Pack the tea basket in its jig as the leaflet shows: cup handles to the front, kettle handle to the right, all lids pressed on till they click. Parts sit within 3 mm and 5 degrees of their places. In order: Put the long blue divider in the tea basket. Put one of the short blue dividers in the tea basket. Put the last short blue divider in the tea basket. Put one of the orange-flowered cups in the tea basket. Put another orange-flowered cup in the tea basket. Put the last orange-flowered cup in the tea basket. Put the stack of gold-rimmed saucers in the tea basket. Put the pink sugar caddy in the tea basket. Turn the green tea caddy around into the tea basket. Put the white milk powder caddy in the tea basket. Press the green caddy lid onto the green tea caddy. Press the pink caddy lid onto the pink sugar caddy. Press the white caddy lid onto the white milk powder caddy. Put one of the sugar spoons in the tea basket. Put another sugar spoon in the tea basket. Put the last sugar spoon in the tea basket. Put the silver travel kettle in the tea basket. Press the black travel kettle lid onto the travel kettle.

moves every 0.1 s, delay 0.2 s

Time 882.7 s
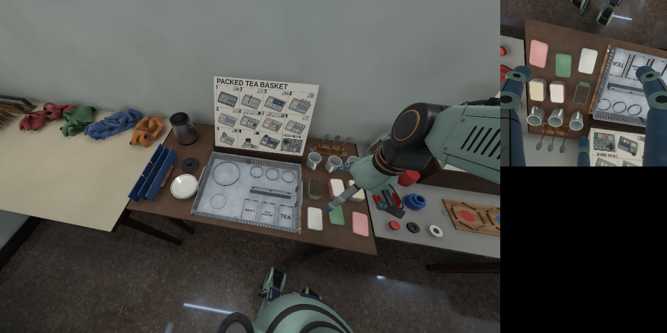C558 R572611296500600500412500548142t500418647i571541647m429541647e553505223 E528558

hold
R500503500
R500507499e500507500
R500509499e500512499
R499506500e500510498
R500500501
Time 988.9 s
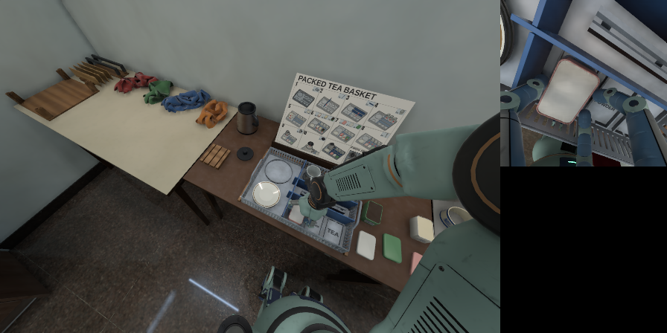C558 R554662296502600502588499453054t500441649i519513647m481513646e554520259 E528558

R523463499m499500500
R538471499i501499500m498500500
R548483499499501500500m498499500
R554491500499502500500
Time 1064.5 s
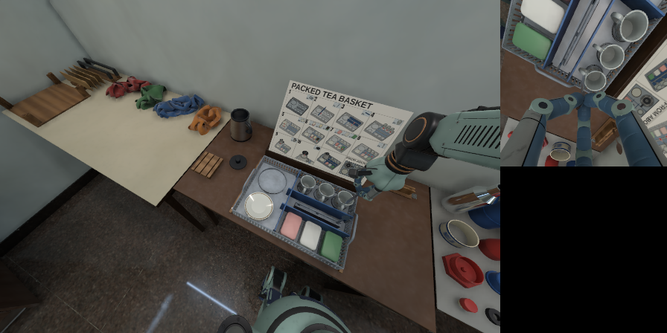C558 R584623301500600499546501589000t500491646i506504645m494504645e559509236 E528558

R464522491
R478523495
R490519498m512487490
R497511500t500516491i488486490m509488492
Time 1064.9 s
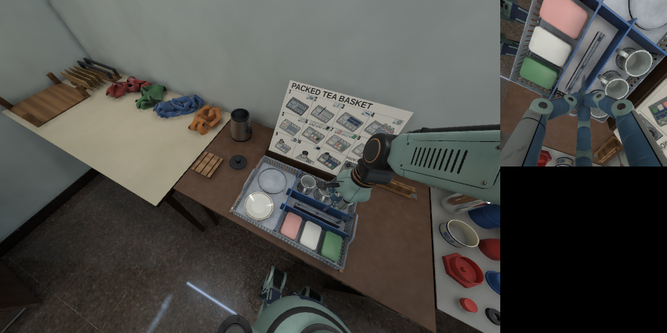C558 R568631297500600500546500589000t500491646i506504645m494504645e556509236 E528558

R499503500t500514493i491488493m505490495
hold
Rt500515492i492488493
R501500501499499500500t500517490
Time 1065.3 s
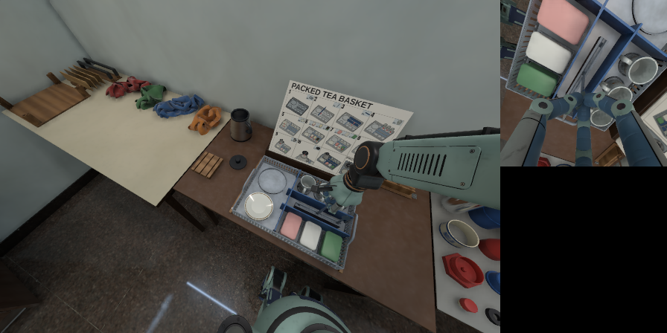C558 R567634297499600500546500589000t500490647i506504646m494504645e556509237 E528558

R500501502498497501500
R499502503496495502500
R500502502t500515491m505491495
R501503501
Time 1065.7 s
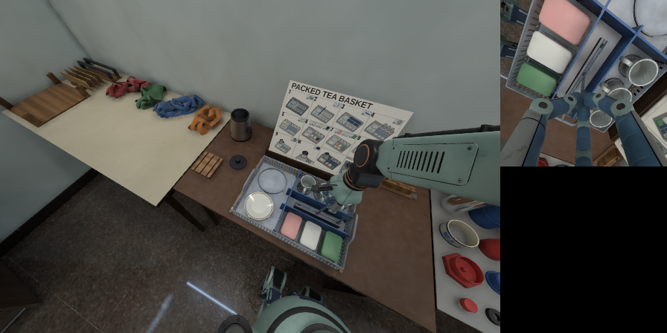C558 R567635298498600497542504590000t500490647i506504646m494504645e556510240 E528558

R500505500
R500506500t500516491
R500506500
R500505500
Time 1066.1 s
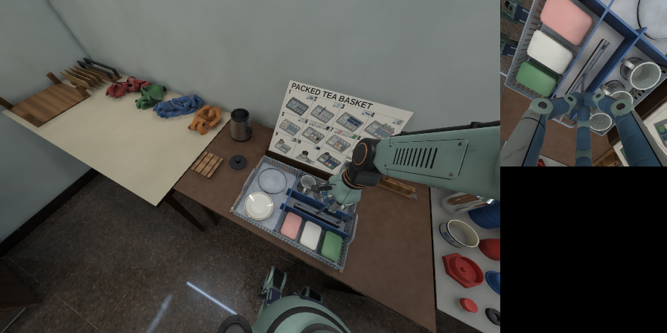C558 R567637298498600496542505591000t500490646i506504646m494504645e557511242 E528558

R500505500
R500506500m504490496
R500506500
R500506500
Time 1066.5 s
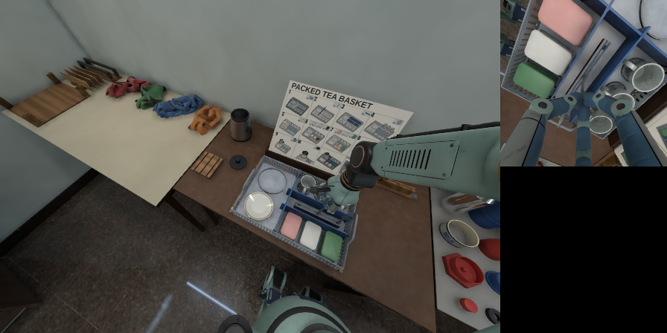C558 R567639298498600496542505591000t500490646i506504646m494504645e557512243 E528558

R500505500
R500505500
R500506500
R500506500
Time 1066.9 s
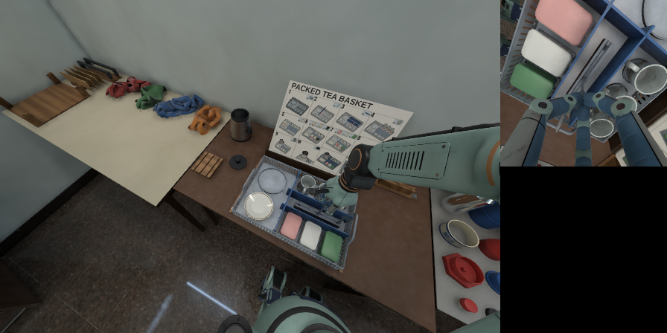C558 R567641298498600496542505591000t500490646i506504646m493504646e558513245 E528558

R500506500
R500506500
R500505500
R500505500
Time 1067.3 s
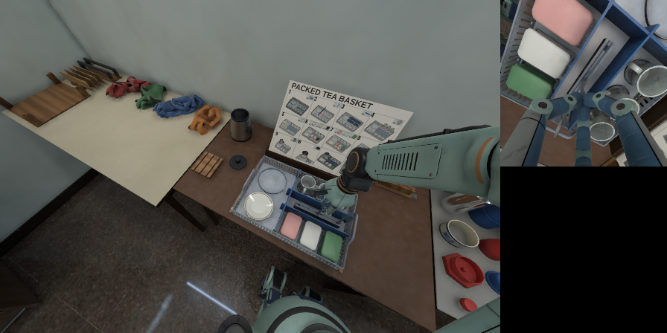C558 R567644298498600496542505591000t500490646i506504646m493504646e558514247 E528558

R500505500
hold
R500501500m505490495
R500500500t500519489i490486491m507488493
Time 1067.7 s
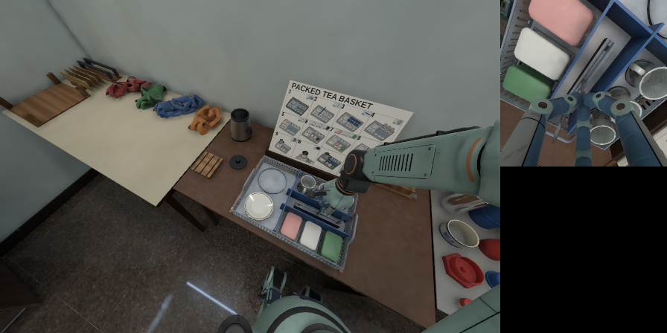C558 R567646298498600496542505591000t500490646i506504646m493504646e558514248 E528558

hold
Rt500518489
hold
hold
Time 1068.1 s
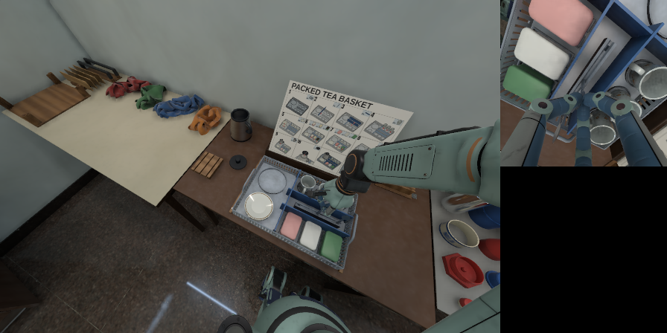C558 R567646298498600496542505591000t500490646i506503646m494503645e558514248 E528558

hold
Rt500509495i495493496m503494497
Rt500500501i499500500m501500500
Rt500498500i502501500m498501500
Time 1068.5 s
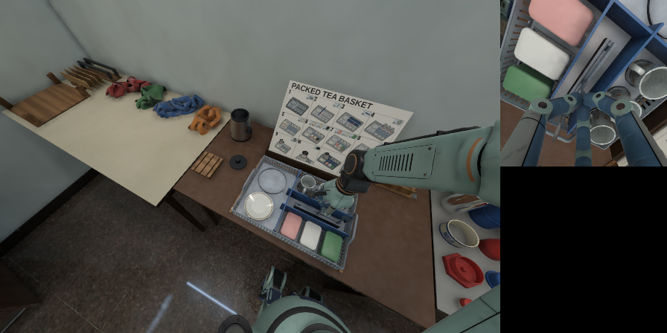C558 R567646298498600496542505591000t500490647i506503646m494503645e558514248 E528558

Rt500496500i504502500m496502500
Rt500493499i508504500m493503500
Rt500493499i509505500m492504501
Rt500497500i506503501
